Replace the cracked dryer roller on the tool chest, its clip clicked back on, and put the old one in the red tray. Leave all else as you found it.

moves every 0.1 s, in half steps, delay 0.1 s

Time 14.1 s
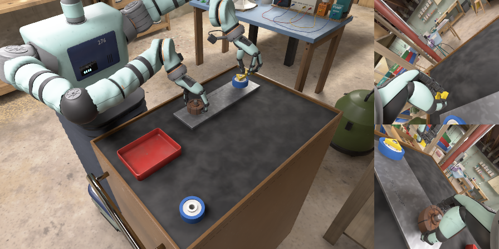C542 R498628418500600500585500447054t513507605i517575608m503572605e425593377 L543613441505600497414506551012t513476604i521455606m503446606e511560528

R497434497
R489432487
R468446460
R448466434t499515498i500498500m501490498
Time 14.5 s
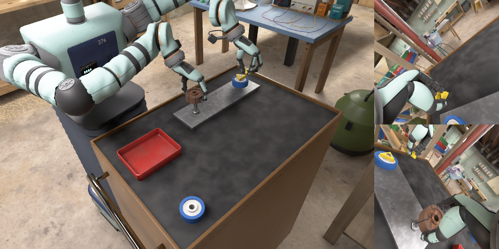C542 R495615414500600499585500447054t513508605i518576607m503572606e423586374 L543613441505600497414506551012t513476604i521455606m503446606e511560528

R435484419
R430494414e425518433
R429500416
R431500416
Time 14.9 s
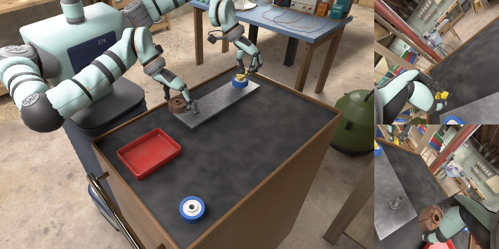C542 R481614396501600500585499447053t513508605i518576607m503573605e407588359 L543613440505600497414506551012t513476604i521455606m503446606e511560528

R431500416
R433506418e411526459
R440522424e417538470
R451536437e427540479
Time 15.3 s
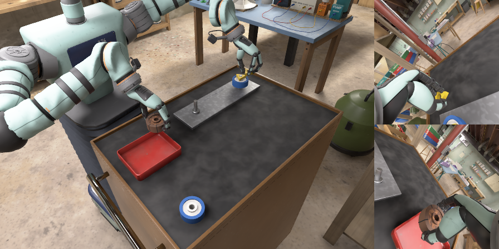C542 R468617378501600500585499447053t513508605i518576607m503573605e388593350 L543613441505600497414506551012t513476604i521455606m503446606e511560528

R469542466e457538492
R486540489
R496520499
hold
